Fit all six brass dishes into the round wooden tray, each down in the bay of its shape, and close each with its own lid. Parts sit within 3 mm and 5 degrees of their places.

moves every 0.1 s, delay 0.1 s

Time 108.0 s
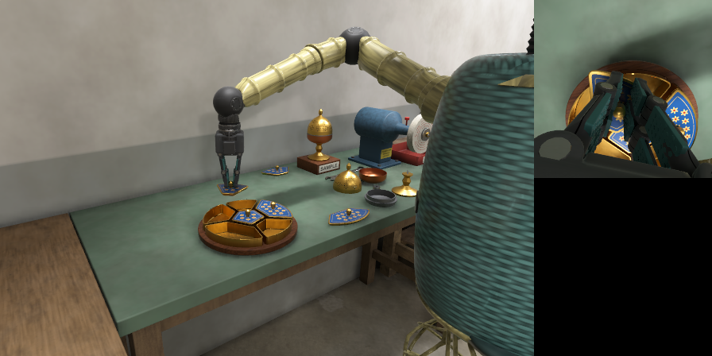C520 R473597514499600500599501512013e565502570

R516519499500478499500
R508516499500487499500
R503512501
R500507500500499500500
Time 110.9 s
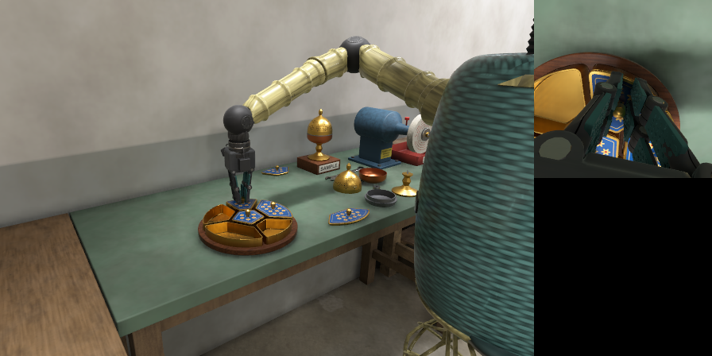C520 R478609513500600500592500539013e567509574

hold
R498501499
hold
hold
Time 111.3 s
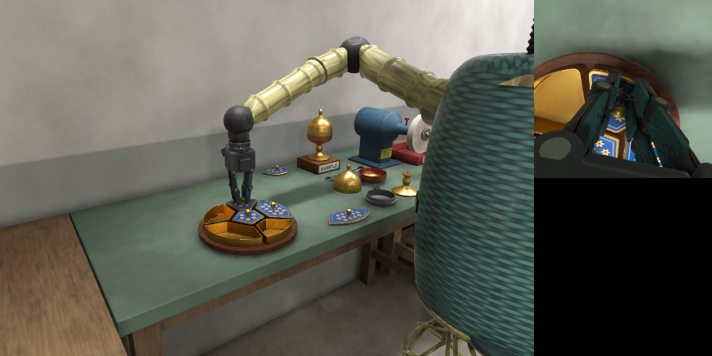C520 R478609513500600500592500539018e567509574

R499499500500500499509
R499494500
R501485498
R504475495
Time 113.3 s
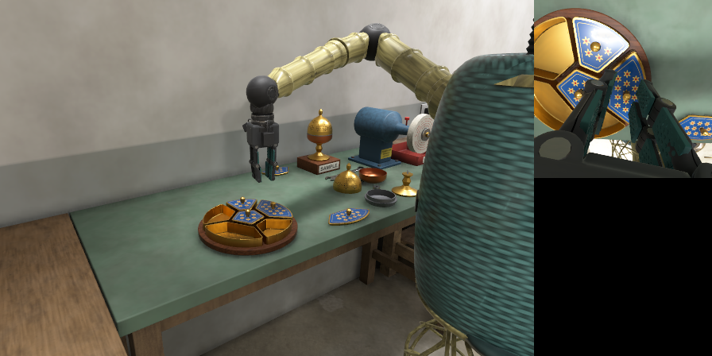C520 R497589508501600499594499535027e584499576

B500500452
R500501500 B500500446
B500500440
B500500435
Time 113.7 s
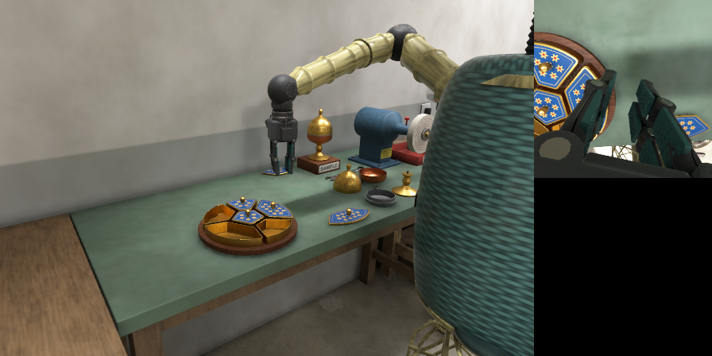C520 R512590525501600499598499521027e610499579

R504495496 B500500429
B500500424
B500500422
B500500420
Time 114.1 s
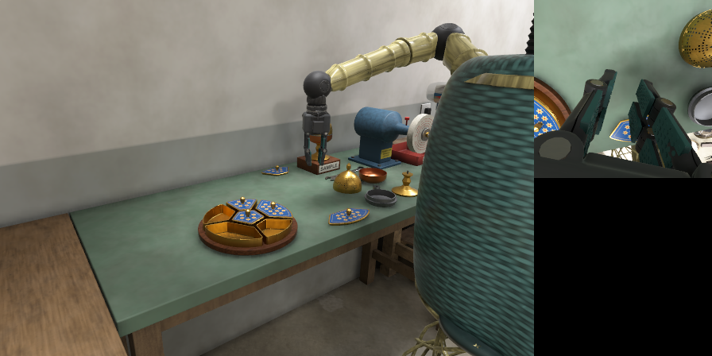C520 R541589544500600499600500500027e648498577

B500500418
B500500417
B500500418
B500500420
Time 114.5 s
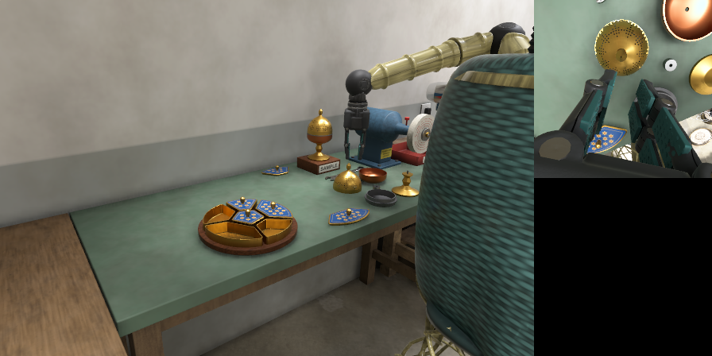C520 R577589560500600499597499475027e690498564

B500500422
B500500424
R497502500 B500500429
B500500434
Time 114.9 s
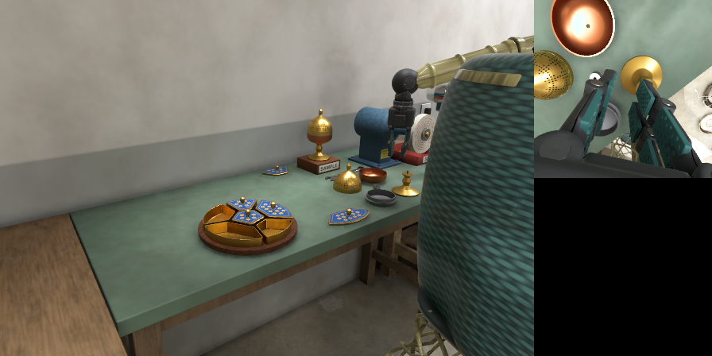C520 R616589564500600499588500453027e727498542

B500500439
B500500444
B500500451
B500500459
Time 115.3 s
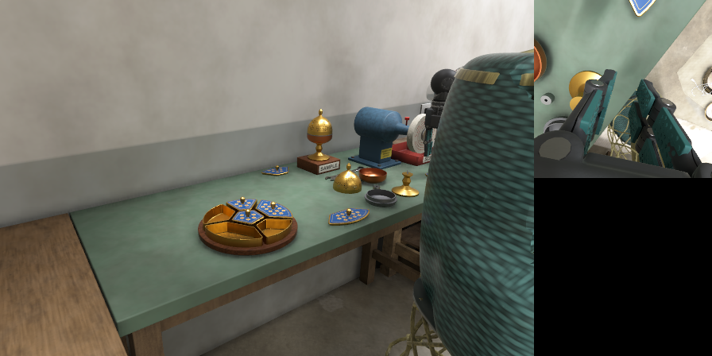C520 R646589562500600499578500437027e751498519

R498500499 B500500466
B500500474
R497500500 B500500482
B500500490
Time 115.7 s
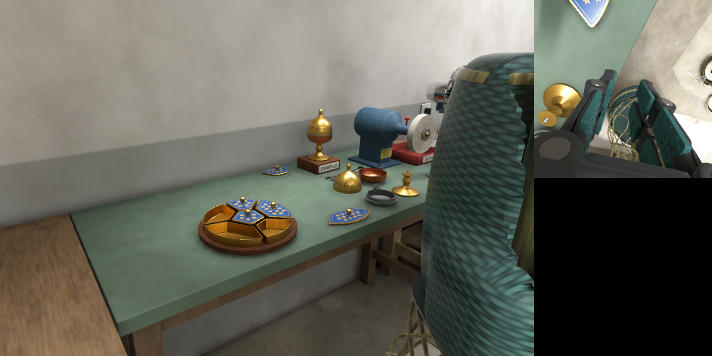C520 R663589558500600499570500429027e762498504

R497501500
hold
hold
hold
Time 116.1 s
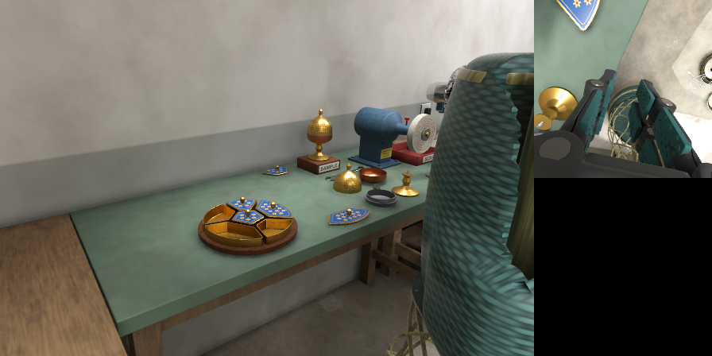C520 R665589557500600499569499428027e763498502

hold
R505501501500501500500
R513501505500503500500
R525501512500505500500
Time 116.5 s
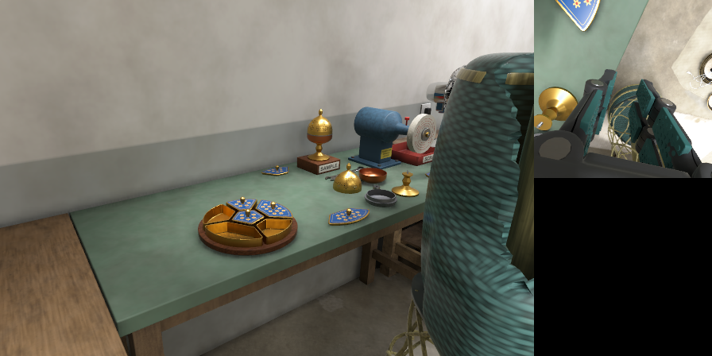C520 R666589558500600499569499427027e764498501

R534502520500508500500
R536505531501512500500
R531506539501514499500
R514509545501515499500
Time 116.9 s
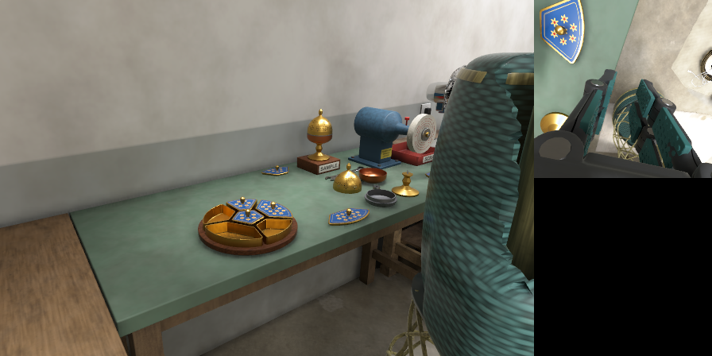C520 R679590567499600499559500419027e770502496

R496512548501516499500
R479517546501514499500
R469520539501511500500
R470523529501508500500
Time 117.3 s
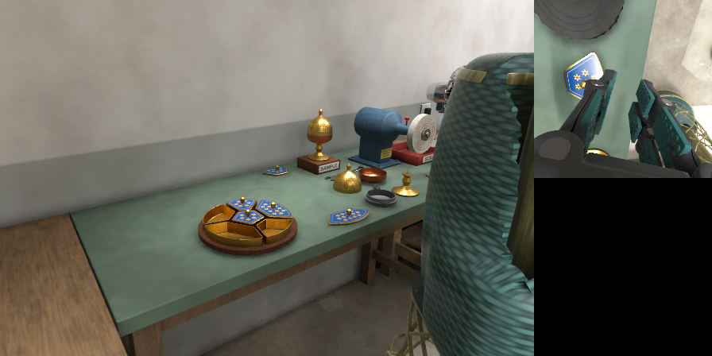C520 R680596587500600499540499408027e761502507

R476524519502506500500
R485520510
R491514504
R495506500501500500500
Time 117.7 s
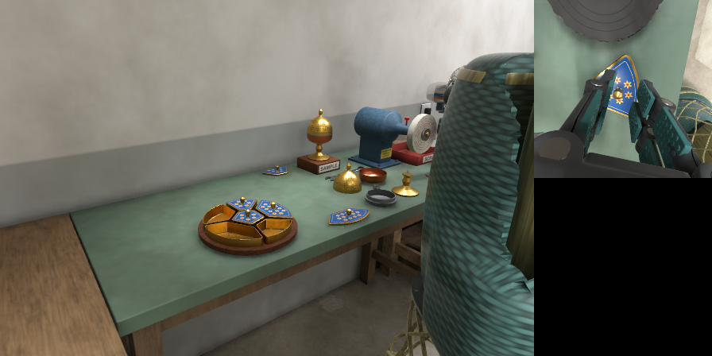C520 R671605597500600500531500405027e750505518

hold
hold
hold
R499501499
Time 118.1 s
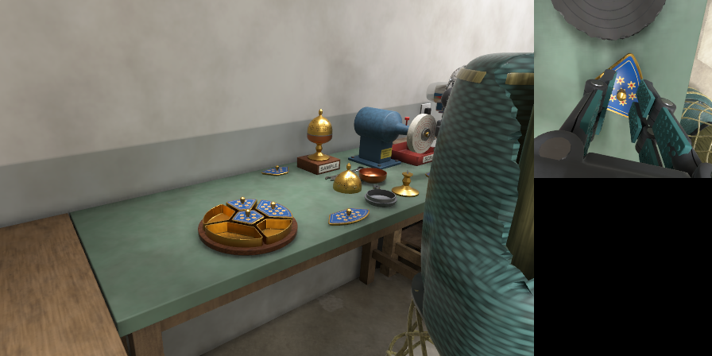C520 R670607597500600500531500405027e749506519

hold
R500500497
hold
R499499497
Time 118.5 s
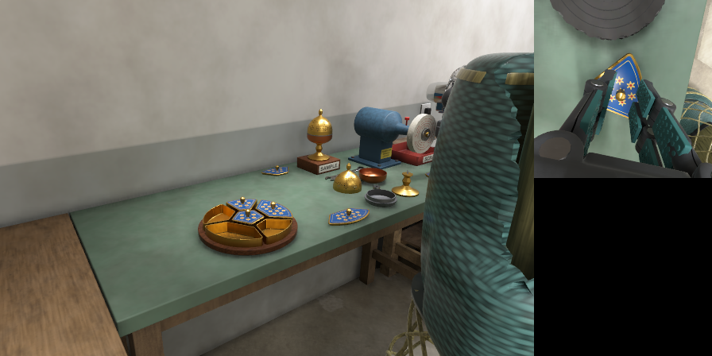C520 R670607597500600500531500405027e750506519

hold
R499500499
hold
R499503499
R498510500
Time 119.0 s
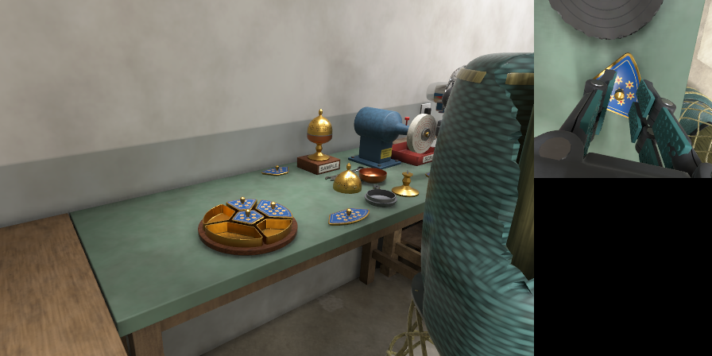C520 R670607596500600500531500405027e750506518

R498518500
R498523499
R498523499
R499516499
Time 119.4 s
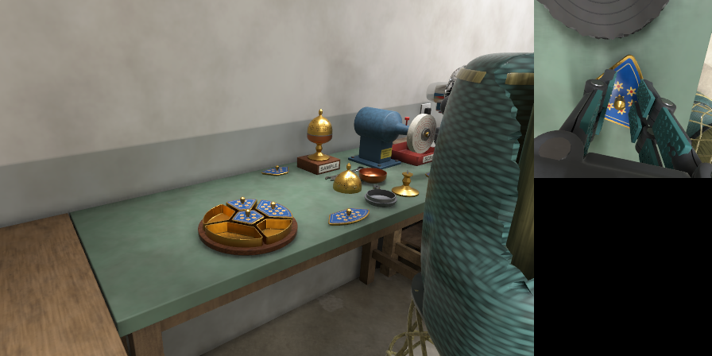C520 R670615597500600500531500405027e749509520

R499509499
R498503499500500500500
hold
R498500499
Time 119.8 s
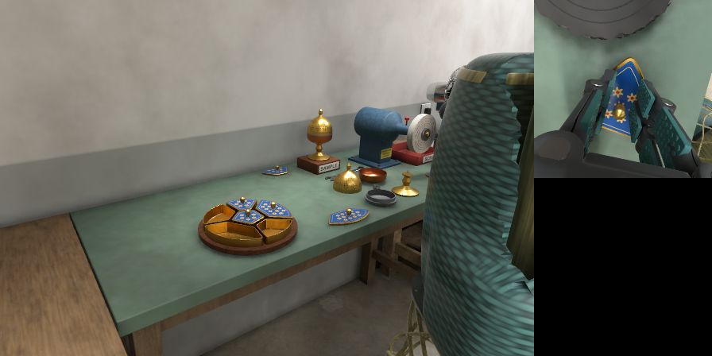C520 R670618597500600500531500405027e748511521

R498500499500500500472
hold
hold
hold
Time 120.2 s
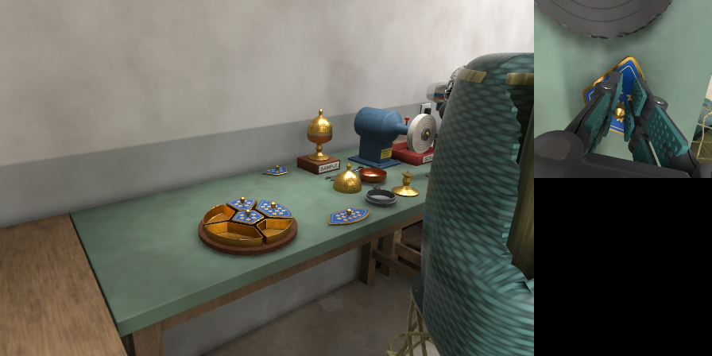C520 R669619597500600500531500405013e748511522

hold
R500500499
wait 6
R498499499
hold
hold
hold
R499493499
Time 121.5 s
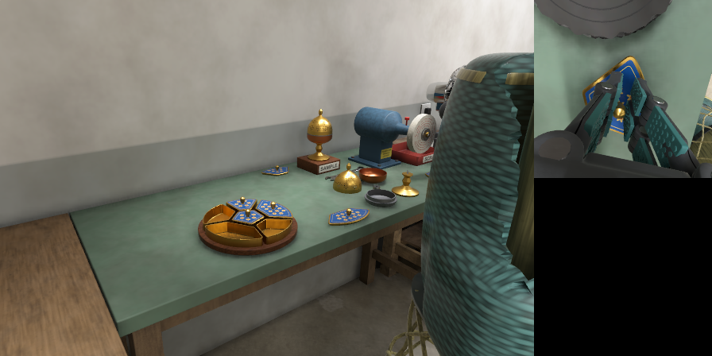C520 R670618597500600500531500405013e748511521

R498485500e507504496
R498472500
R499461499
R499449499
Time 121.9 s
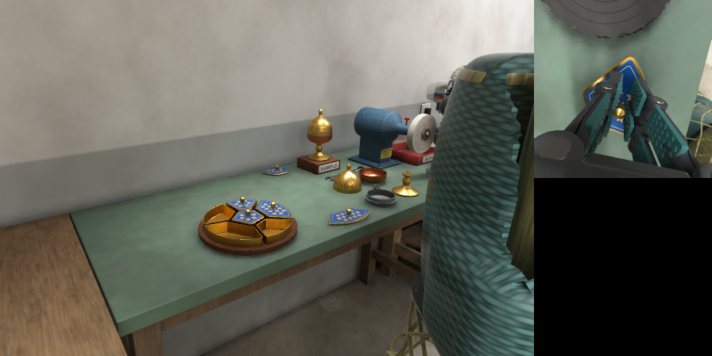C520 R669612597500600500531500405013e749509520

R499444498
R499443497
R499444494499501500500
R502448483499504500500
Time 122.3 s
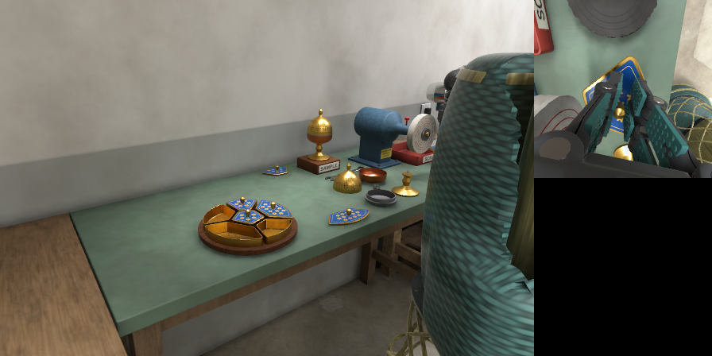C520 R669588597500600500531501405013e751499514

R503454471500506499500
R499467458500509499500
R493483450499513500500
R483501452499516500500
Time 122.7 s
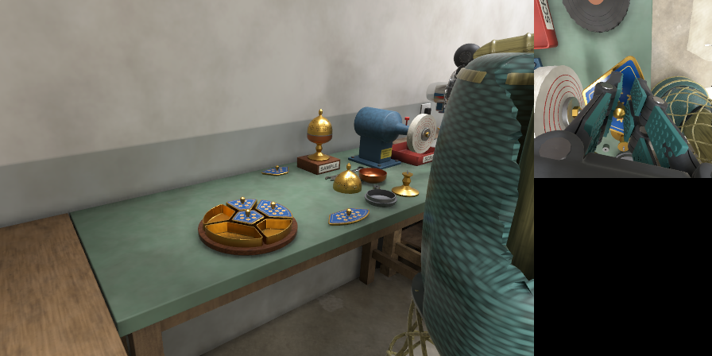C520 R670569585500600501522501402013e755489504

R473515459499517500500
R463526471499517500500
R457531484499516500500
R456531495499513500500
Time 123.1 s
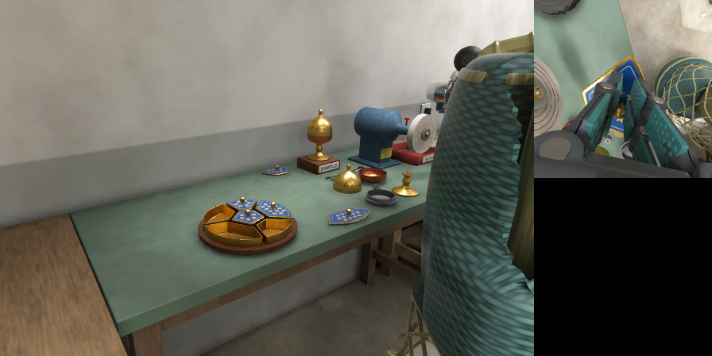C520 R660573568500600500498500400013e754485503

R458529502500511501500
R465525504501508501500
R473520504501506501500
R481513504
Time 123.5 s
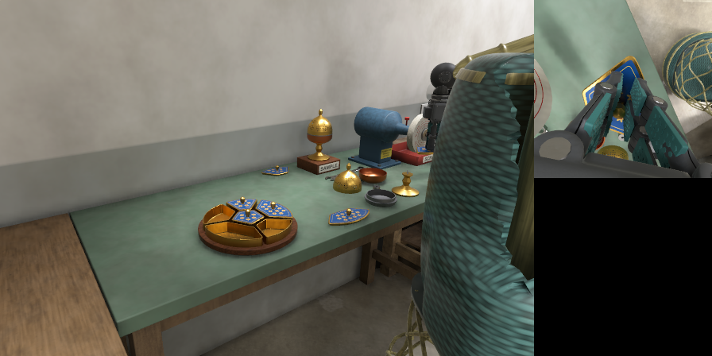C520 R643585567501600500481500402013e739484514

R488509503500502501500
hold
hold
hold
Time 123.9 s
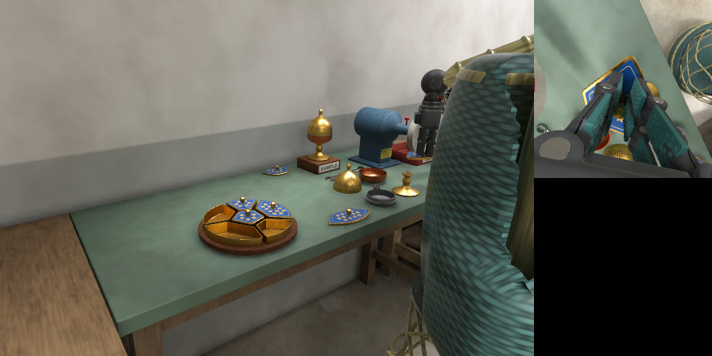C520 R638590569500600499477499403013e734485518

R498500499
hold
B493500509
B481500525
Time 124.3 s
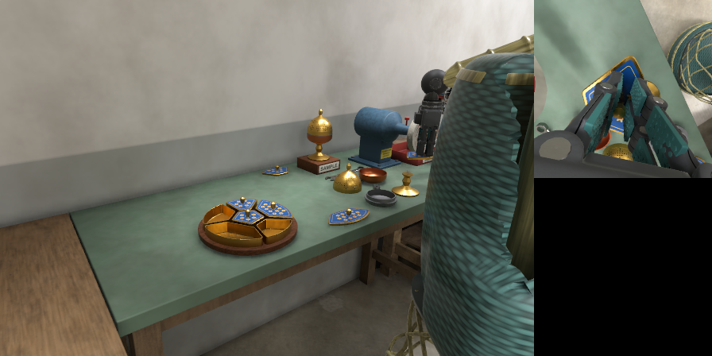C520 R637590569499600500477500403013e734485518

B470499542
R496498496 B461498555
R496500498 B455498561
B454497563
